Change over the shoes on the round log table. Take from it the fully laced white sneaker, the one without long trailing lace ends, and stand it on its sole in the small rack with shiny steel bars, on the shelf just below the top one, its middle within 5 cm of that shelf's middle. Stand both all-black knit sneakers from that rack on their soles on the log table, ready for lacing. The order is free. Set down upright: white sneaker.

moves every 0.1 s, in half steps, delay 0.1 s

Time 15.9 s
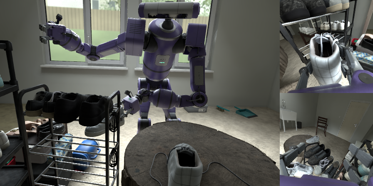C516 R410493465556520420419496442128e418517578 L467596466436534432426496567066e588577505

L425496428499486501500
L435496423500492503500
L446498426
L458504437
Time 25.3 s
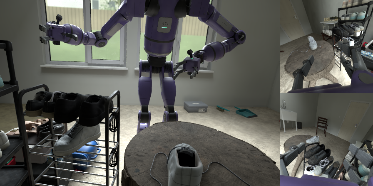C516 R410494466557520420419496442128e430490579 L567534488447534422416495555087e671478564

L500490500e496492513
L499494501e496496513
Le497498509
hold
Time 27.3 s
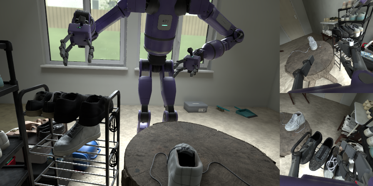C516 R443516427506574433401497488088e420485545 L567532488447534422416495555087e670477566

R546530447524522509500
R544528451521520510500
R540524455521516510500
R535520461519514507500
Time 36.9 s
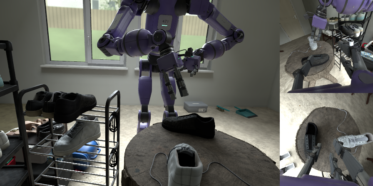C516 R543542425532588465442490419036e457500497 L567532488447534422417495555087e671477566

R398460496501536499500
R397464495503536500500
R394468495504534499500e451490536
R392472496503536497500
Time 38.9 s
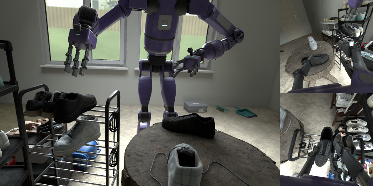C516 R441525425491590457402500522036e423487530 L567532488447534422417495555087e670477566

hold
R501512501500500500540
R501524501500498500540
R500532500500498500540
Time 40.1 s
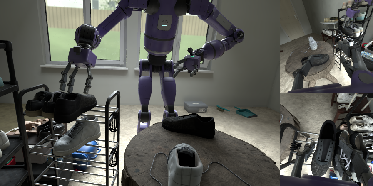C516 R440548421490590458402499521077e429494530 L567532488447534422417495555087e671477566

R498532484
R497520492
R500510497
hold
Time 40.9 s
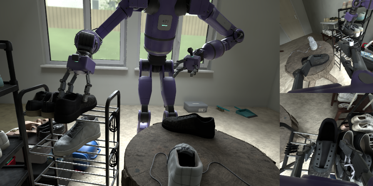C516 R440552419491590457402500521077e431495529 L567532488447534422417495555087e670477566

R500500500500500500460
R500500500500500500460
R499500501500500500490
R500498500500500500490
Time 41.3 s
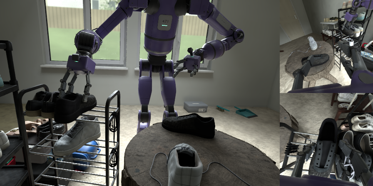C516 R440552419491590457402500521072e431495529 L567532488447534422417495555087e670477566

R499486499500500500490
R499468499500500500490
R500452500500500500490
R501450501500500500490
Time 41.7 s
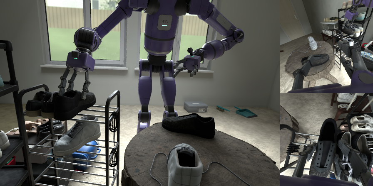C516 R440546419491590457402500521068e429493528 L567532488447534422417495555087e670477566

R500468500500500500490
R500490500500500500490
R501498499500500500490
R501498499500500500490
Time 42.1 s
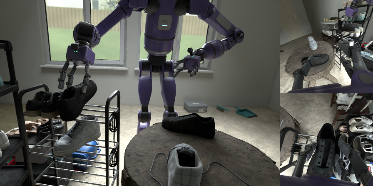C516 R440542419490590457402500522071e428492528 L567532488447534422417495555087e670477566

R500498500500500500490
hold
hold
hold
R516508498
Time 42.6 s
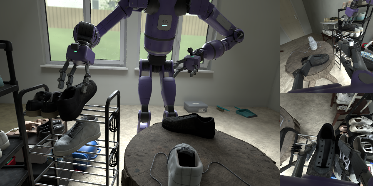C516 R440542419490590457402500522071e428492528 L567532488447534422417495555087e670477566

R528518497
R532528495500500500490
R528534497499498499490
R518534498500500497490
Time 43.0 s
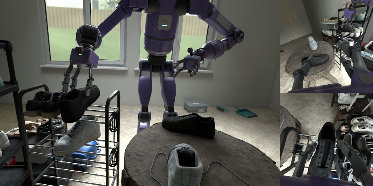C516 R445547418490590457402500521067e431495526 L567532488447534422417495555087e670477566

R508528500501500499500
R503514500
hold
hold
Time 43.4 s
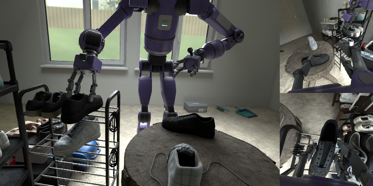C516 R447551418490590458402499521066e433496526 L567532488447534422417495555087e670477566

hold
hold
hold
R499508501499500499516
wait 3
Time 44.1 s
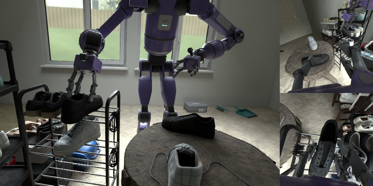C516 R447551418490590457402499521066e433496526 L567532488447534422417495555087e670477566

hold
hold
hold
hold
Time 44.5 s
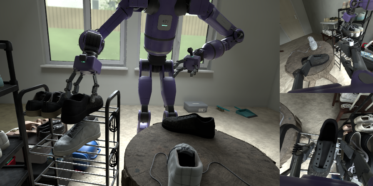C516 R447552418491590457402500521082e433497526 L567532488447534422417495555087e670477566

R500490500e503502500
R500472500
R499452499501500501500
R494436494501498504500
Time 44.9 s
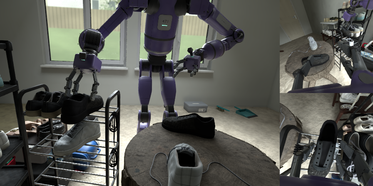C516 R447548418491590457402500521082e432496526 L567532488447534422417495555087e670477566

R486432489502496507500
R478438482503494511500
R474446478502494516500
R473458479502494516500
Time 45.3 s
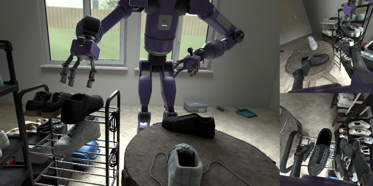C516 R443533415486590458402493518082e427489520 L567532488447534422417495555087e670477566

R480474486502496510500
R491488492
hold
hold
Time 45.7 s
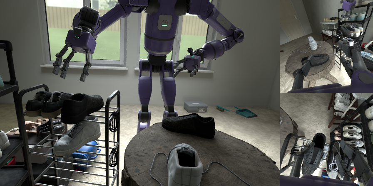C516 R440528413481589458402487515082e426486518 L567532488447534422417495555087e670477566

hold
R500510497500500500460
R498518493500500500460
R498524490500500500460
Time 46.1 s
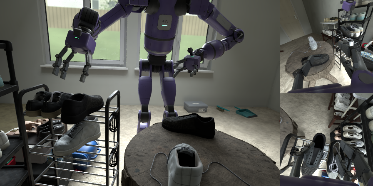C516 R440530412481589458402487516078e427487517 L567532488447534422417495555087e670477566

R498526487499500501460
R497530486499500501465
R498532484500500500500
R498538487
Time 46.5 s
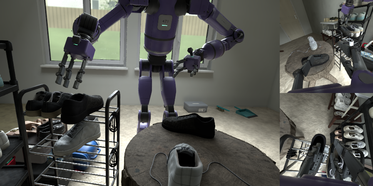C516 R439537409481589458402486516041e429488515 L567532488447534422417495555087e670477566

R498542487e518518495
R497546489
R498548490
R498544493
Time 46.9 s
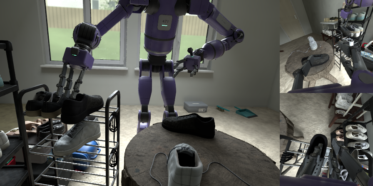C516 R439546407481589459402486516028e432491514 L567532488447534422417495555087e671477566

R501536496
R501520499
hold
R499500501
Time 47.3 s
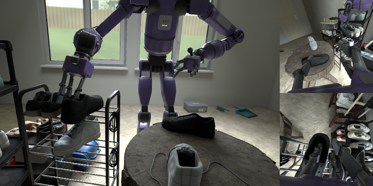C516 R439552406481589458402486516028e434493514 L567532488447534422417495555087e671477566

hold
hold
hold
R500500500500500500472
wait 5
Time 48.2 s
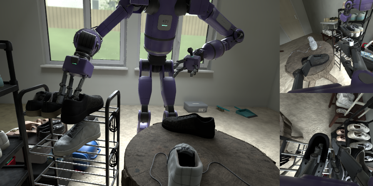C516 R438552406481589458402486516012e434493514 L567532488447534422417495555087e670477566

hold
hold
R500490500
R500470500
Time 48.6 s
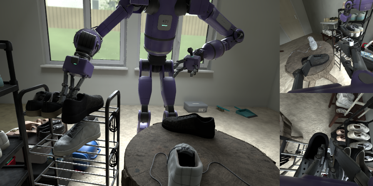C516 R439552406481589458402486515008e434493514 L567532488447534422417495555087e670477566

R500448500
R500432500
R500424500
R500418500e486478489
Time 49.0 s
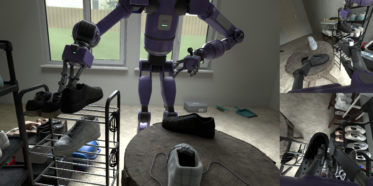C516 R439538406481589458402486515008e430489513 L567532488447534422417495555087e670477566

R500422500
R500430500
R500450500
R500476500
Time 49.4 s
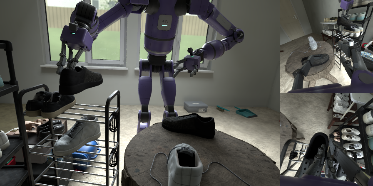C516 R439523406481589458402486515008e427484511 L567532488447534422417495555087e670477566

R500496500
hold
hold
R528498499501490499500
R559496496501480499500
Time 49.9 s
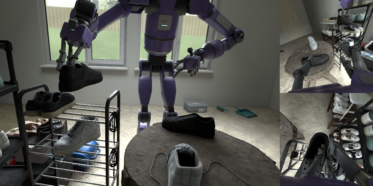C516 R439523406481589458402486515008e427484511 L567532488447534422417495555087e671477566

R583492494500474500500
R596492495501468499500
R603494497501464499500e521510478
R603496497501464499500
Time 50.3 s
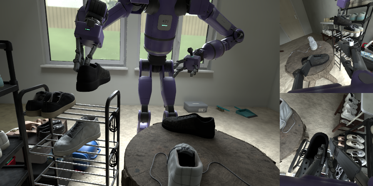C516 R458521404491589455401486493008e431485506 L567532488447534422417495555087e670477566

R605498495500464497500
R605500495500462497500
R603504497500462500500
R605508495500464500500
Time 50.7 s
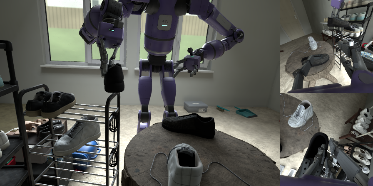C516 R482522403504589454407486465008e436487500 L567532488447534422416495555087e670477566

R606516497501464499500e542514468
R606520497501464499500e546516469
R603526497501464499500
R600532497501464499500
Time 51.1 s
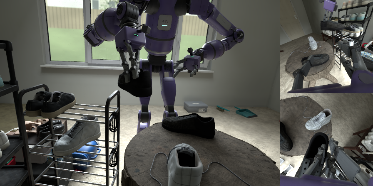C516 R505526401516589457421486441008e446489492 L567532488447534422416495555087e670477566

R598540497500466497500
R595546497499468499500
R592554497500468500500
R588560498501470501500
